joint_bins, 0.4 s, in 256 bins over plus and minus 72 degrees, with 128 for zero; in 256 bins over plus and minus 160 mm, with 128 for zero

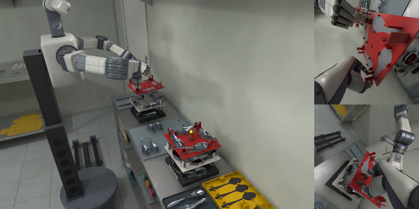R joints 94 63 -111 124 89 -33 -41, 454 -153 261, 33 1 -94, -2 100 1, 11, tips 15 29 124, 15 63 126, 7 45 63, -10 42 56, -22 42 51. L joints 79 33 -97 105 37 -36 -6, 597 -4 262, 70 2 -71, -2 100 1, 11, tips 16 -28 124, 15 -63 125, 7 -45 63, -10 -42 56, -22 -42 51. Torso joints 851. Base. Camera 8 -1467 847, 35 81 -46, 90 -42 -5

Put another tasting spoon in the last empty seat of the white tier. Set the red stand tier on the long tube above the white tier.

126 127 127 128 125 130 129 0 128 128 128 128 128 128 128 128 128 128 128 128 128 128 128 125 128 128 127 125 129 129 0 128 128 128 128 128 128 128 128 128 128 128 128 128 128 128 128 128 128 128
